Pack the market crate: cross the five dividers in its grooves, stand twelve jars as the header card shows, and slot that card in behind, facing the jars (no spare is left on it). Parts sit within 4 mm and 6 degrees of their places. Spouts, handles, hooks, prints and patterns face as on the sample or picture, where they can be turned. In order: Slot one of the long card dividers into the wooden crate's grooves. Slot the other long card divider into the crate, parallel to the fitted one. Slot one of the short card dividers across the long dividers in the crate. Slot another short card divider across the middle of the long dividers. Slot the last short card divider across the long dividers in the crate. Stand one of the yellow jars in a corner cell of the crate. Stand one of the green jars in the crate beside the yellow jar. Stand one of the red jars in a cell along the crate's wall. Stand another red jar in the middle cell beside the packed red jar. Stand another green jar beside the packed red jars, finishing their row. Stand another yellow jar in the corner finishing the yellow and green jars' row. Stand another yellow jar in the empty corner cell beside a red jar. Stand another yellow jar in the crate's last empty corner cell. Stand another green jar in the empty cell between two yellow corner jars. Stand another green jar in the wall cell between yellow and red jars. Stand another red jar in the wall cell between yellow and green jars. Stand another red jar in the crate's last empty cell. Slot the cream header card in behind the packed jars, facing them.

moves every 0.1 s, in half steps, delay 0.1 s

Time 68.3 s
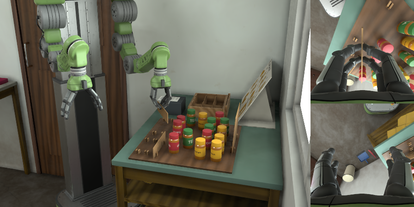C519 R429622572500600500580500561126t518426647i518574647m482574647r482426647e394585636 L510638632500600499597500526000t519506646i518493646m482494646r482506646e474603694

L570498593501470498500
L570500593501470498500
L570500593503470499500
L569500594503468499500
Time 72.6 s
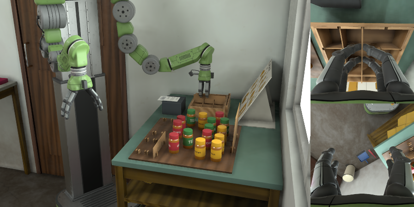C519 R429622572500600500580500561126t518426647i518574647m482574647r482426647e394585636 L571655714500600500528500596000t519506646i518493646m482494646r482506646e496609716

L496536502
L496538502
L497530501
L497518501t500484492i500524487m500525486r500476486
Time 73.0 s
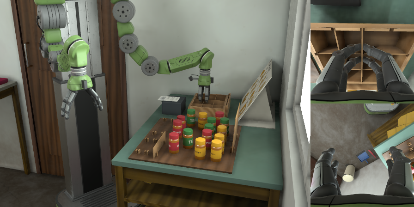C519 R429622572500600500580500560126t518426647i518574647m482574647r482426647e394585636 L571663714500600500529500596000t519506646i518493646m482494646r482506646e495611716

Lt500495497i500509496m500509496r500491496
Lt500501500i500499500m500499500r500501500
Lt500501500i500499500m500499500r500501500
Lt500501500i500498500m500498500r500501500
L497500501t500502500i500498500m500498500r500502500
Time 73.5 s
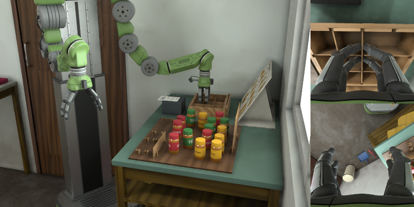C519 R429622572500600500580500561126t518426647i518574647m482574647r482426647e395585636 L571664714500600500528500596001t519508646i518491646m482492646r482508646e494612716

Lt500505500i500495500m500495500r500505500
Lt500506500i500495500m500495500r500506500
Lt500504500i500497500r500504500
L499496502
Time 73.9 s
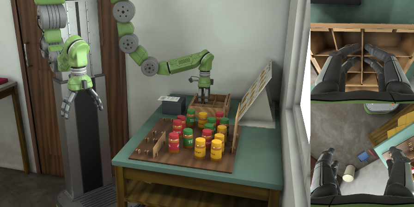C519 R429622572500600500580500561126t518426647i518574647m482574647r482426647e395585636 L571664714500600500528500596010t519513646i518487646m482487646r482513646e494612716

L497484501
L497468501
L495448497
L491436489500502500500
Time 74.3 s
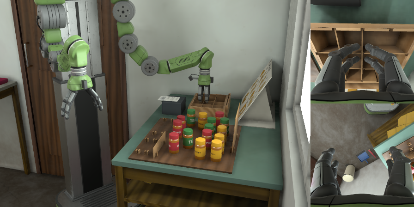C519 R429622572500600500580500561126t518426647i518574647m482574647r482426647e394585636 L570660714500600500528500596011t519514646i518486646m482486646r482514646e494611716

L479436467500514500500
L465448441500528500500
L454464421499534502500
L447476410501536503500
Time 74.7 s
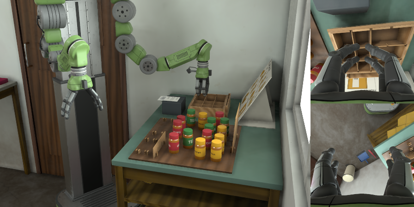C519 R429622572500600500580500560126t518426647i518574647m482574647r482426647e394585636 L566648705501600500541500591011t519514646i518486646m482486646r482514646e493609714

L443484405499538502500
L443490405500538500500
L445496406500538500500
L445498406499538502500
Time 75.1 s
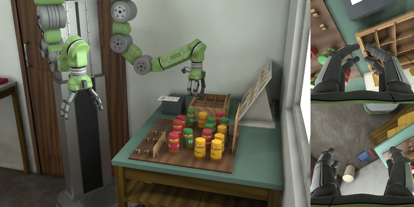C519 R429622572500600500580500561126t518426647i518574647m482574647r482426647e395585636 L555645685501600501563499577011t519514646i518486646m482486646r482514646e486608710

L445500406499536502500
L443500405499536502500
L443500405497536501500
L443498405497538501500
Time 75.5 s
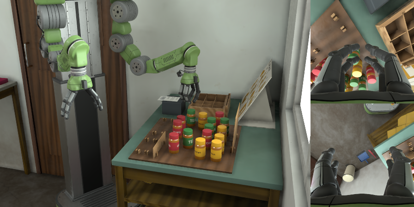C519 R429622572500600500580500561126t518426647i518574647m482574647r482426647e394585636 L544645665500600501581499558011t519514646i518486646m482486646r482514646e483608705

L445498406499538502500
L445498406499538502500
L445500406497536501500
L445500406498536499500
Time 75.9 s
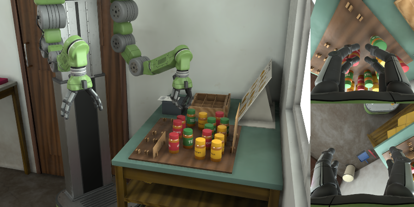C519 R429622572500600500580500561126t518426647i518574647m482574647r482426647e394585636 L531646642500600501595500531011t519514646i518486646m482486646r482514646e482607696

L445500406498536499500
L445502406497538501500
L445504406499538502500
L447506407499536502500
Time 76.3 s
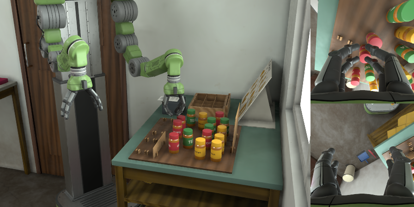C519 R429622572500600500580500561126t518426647i518574647m482574647r482426647e394585636 L522646625500600501600500508011t519514646i518486646m482486646r482514646e482606688

L447508410497536501500
L452510417497538501500
L464508438497538501500
L478506461497534501500
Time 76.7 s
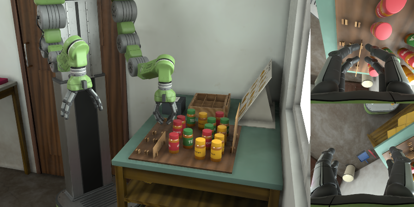C519 R429622572500600500580500561126t518426647i518574647m482574647r482426647e394585636 L511648606500600501598500481011t519514646i518486646m482486646r482514646e481602676

L491502484498522499500
hold
hold
hold
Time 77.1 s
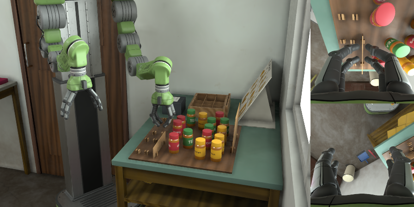C519 R428622572500600500580500561126t518426647i518574647m482574647r482426647e394585636 L510649602500600501595500468011t519514646i518486646m482486646r482514646e480601672

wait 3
L501498503
hold
hold
L499518504
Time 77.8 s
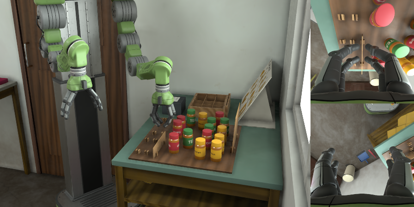C519 R429622572500600500580500560126t518426647i518574647m482574647r482426647e394585636 L510649602500600500595500468011t519514646i518486646m482486646r482514646e480601672

L499538504499498502500
L499556504
L501558503t500498500i500502500m500502500r500498500
L501548503t500496500i500504500m500505500r500495500
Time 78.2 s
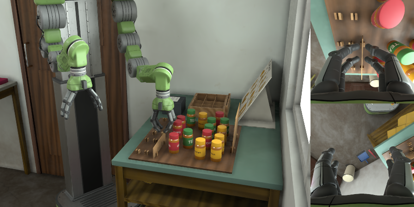C519 R429622572500600500580500561126t518426647i518574647m482574647r482426647e394585636 L510658603500600500595501469011t519514646i518486646m482486646r482514646e480603673

L501528503i500504500
L501512503t500496500i500504500m500505500r500495500
L501504503t500496500i500505500m500505500r500495500
L499500502t500496500m500505500r500495500
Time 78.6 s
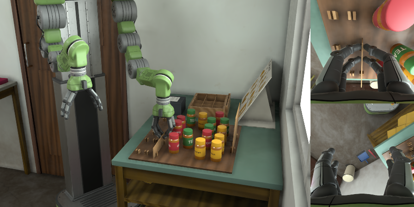C519 R429622572500600500580500561126t518426647i518574647m482574647r482426647e394585636 L510663603500600500595500469002t519509646i518491646m482491647r482509647e480604674

Lt500500501i500501500m500501500r500499500
Lt500493496i500512494m500513493r500487493
Lt500484491i500524486m500525485r500475485
Lt500478486i500532479m500532478r500468478
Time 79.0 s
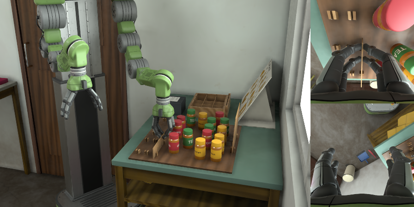C519 R429622572500600500580500561126t518426647i518574647m482574647r482426647e394585636 L510664603500600500595500469000t519507646i518493646m482493646r482507646e480604674

Lt500479488i500530481m500531480r500469480
Lt500480488
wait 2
L498498503
hold
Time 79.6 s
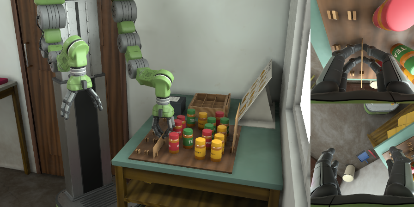C519 R428622572500600500580500560126t518426647i518574647m482574647r482426647e394585636 L510664603500600500595500469000t519506645i518493645m482494646r482506646e480604674

hold
hold
L499482502
L501464503
L502434504
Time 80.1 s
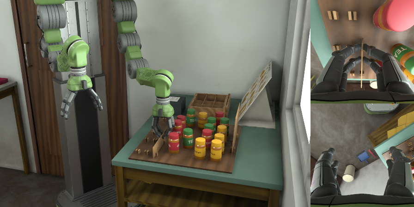C519 R429622572500600500580500561126t518426647i518574647m482574647r482426647e394585636 L510663603500600500595500469000t519506645i518493645m482494646r482506646e480604674

L504416512500498500500
L512410529500488500500
L522422553502476501500
L536440577502470501500
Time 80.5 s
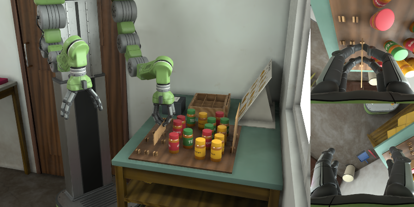C519 R428622572500600500580500561126t518426647i518574647m482574647r482426647e394585636 L511647605500600499596500472000t519506645i518493645m482494646r482506646e481602675

L543460594502466501500
L548478604503464499500
L549490607503464499500
L549498607503466499500
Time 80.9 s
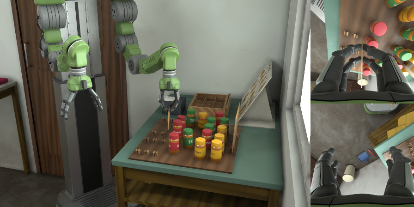C519 R429622572500600500580500561126t518426647i518574647m482574647r482426647e394585636 L519638623500600499600500495000t519506645i518493645m482494646r482506646e481601686

L548500604502466501500
L550500605502464501500
L549500607503464499500
L549500607503464499500
